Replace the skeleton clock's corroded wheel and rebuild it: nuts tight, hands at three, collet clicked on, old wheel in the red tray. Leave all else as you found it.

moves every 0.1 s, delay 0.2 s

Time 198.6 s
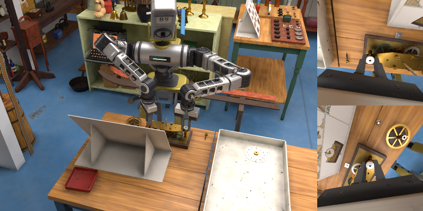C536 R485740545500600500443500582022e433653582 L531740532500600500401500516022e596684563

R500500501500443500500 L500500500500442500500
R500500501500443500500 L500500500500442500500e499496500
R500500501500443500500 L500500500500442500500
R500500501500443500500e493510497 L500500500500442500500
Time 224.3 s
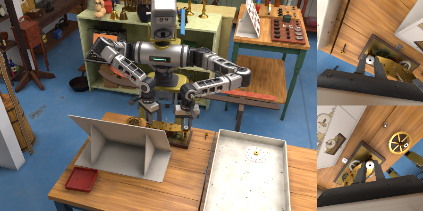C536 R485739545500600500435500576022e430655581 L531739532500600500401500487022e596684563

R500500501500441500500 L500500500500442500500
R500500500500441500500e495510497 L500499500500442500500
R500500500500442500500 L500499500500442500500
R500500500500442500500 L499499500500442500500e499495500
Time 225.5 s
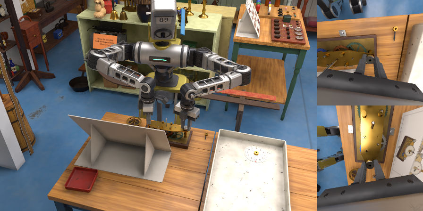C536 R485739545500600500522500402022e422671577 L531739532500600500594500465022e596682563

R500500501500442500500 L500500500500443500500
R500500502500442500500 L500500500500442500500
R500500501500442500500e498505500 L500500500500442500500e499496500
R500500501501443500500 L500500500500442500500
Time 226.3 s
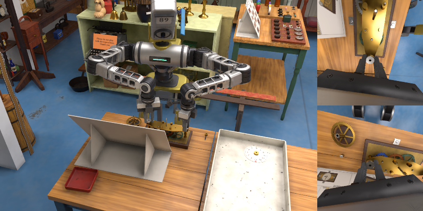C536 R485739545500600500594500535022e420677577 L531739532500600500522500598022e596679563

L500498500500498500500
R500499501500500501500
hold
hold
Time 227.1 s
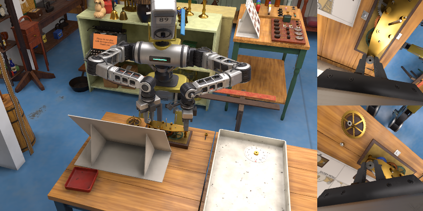C536 R485737545500600500584500554022e421675577 L531737532500600500502500600022e596677564

R495478499500510500500 L503480498500510500500
R491483498500521500500 L506486497500520500500
R482490497500533500500e488489509 L512494494500532500500
R474495496500543500500e482490512 L517500491500541500500
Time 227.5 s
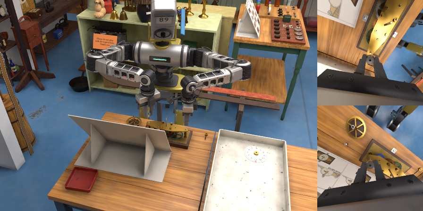C536 R484728545500600500590500544022e419671578 L532728532500600500512500599022e596675565

R470501496500547499500e479495512 L520506489500545500500
R469505496500548500500e479498512 L522512488500547499500
R469509496500548500500e481499512 L521516488500547499500
R469512496500548500500 L520519489500547500500
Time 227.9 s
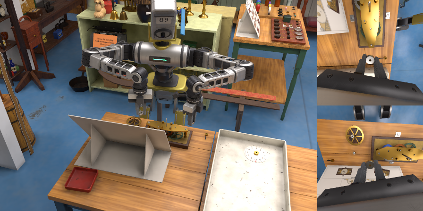C536 R473726543500600500598500483022e411668583 L539729528500600500567500575022e601678567

R471514496500548500500 L518521490500547500500e508508505
R472517496500548500500 L516523492500547500500
R474519496500548500500 L514524493500547500500
R476522497500548500500 L512526494500547500500
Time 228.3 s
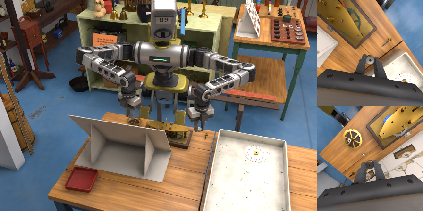C536 R460732541500600500563500422022e404670588 L548738523500600500599500514022e604682569

R478524497500548500500 L508525495499547500500
R481526498500548500500e493506504 L505523497499545500500e501507501
R485527498500548500500e496505502 L503519499500537500500e500504500
R490525498500547500500e498506500 L501515499500527500500
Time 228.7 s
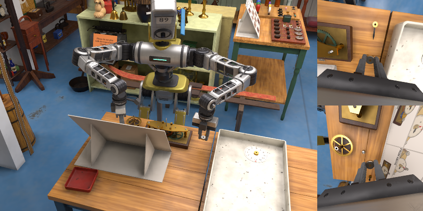C536 R450742540500600500496500400022e399673590 L552748521500600500585500447022e605687570

R494522499500538500500 L500515500500515500500
R497518500500527500500 L500515500
R500517500500515500500 L500513500
R500516500 L500508500
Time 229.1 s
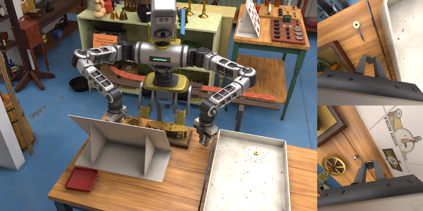C536 R446752539500600500439500421022e399676589 L553756521500600500563500422022e605689569

R500513500 L500505500
R500508500 L500502500500500500514
R500504500
R500502500
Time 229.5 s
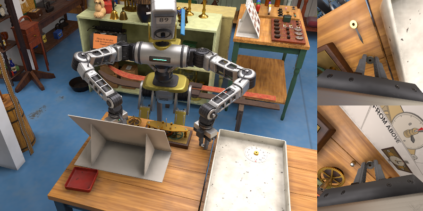C536 R446758539500600500432500427022e399678588 L553759521500600500563500422027e605690569

hold
R500500500500500500514
hold
hold
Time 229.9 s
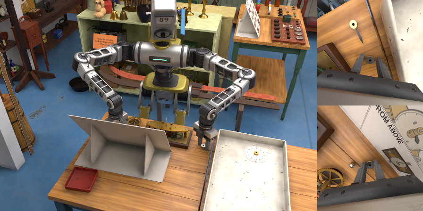C536 R446759539500600500432500426027e399679588 L553759521500600500563500422036e605690569

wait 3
L500496500
L500491500
L500486500
L500482501500501500530
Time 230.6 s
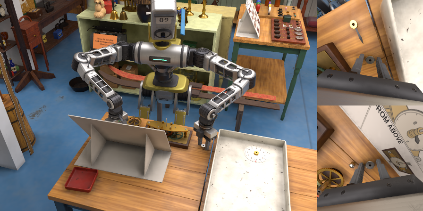C536 R446759539500600500432500426036e399679588 L553758521500600500563500422036e605690569

L497473501500505500500
L492465503500511500500
L482459507500518500500e492483495
L474457512500523500500e487479492
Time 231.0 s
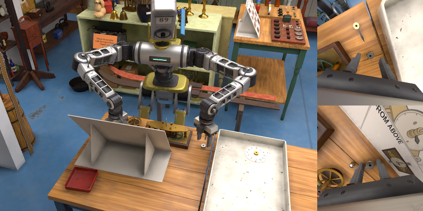C536 R446759539500600500432500426036e399679588 L552748521500600500559500419066e605686570

L466460515500525499500e483483489
L460466517500525500500e477485486
R500501500 L456472518501525500500e473485485
L454477519501525500500
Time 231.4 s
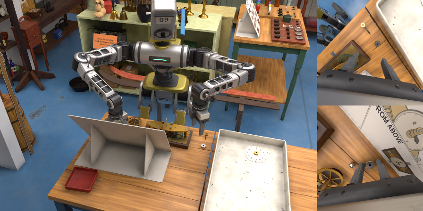C536 R446759539500600500432500426036e399679588 L539731526500600499528499404066e598679565

L451483520500525500500
L452490520500524500500
L459502517500520500500
L469515513500515501500
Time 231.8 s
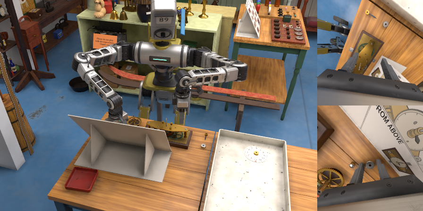C536 R446759539500600500432500426036e399679588 L519722534500600500491500400066e584674558

L484527507500508501500e488510494
L495534502e498512497
L500534500e501514498
L501529499e500514498
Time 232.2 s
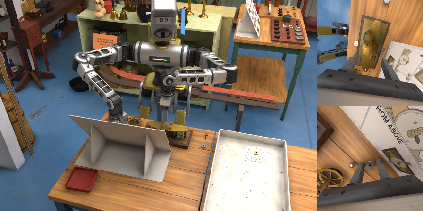C536 R446759539500600500432500426036e399679588 L508729539500600500473500404066e578678555

L501521500e501510499
L500514500e499506499
L500508500
L500504500500500500460
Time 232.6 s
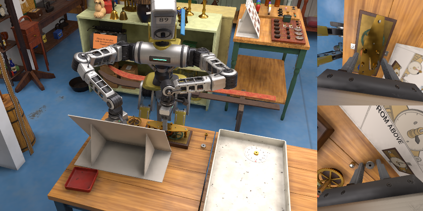C536 R446759539500600500432500426036e399679588 L508740539500600500473500404066e578682555

L500501500500500500460
L500500500500500500460
L500500500500500500490
L500500500500500500490
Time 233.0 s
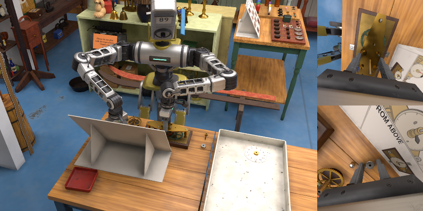C536 R446759539500600500432500426036e399679588 L508742539500600499473500404052e578683555

L500500500500500500490
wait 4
R500491500 L500492500
R500480500 L500484500
R500469500 L500474500
R502462501500500500488 L500468500
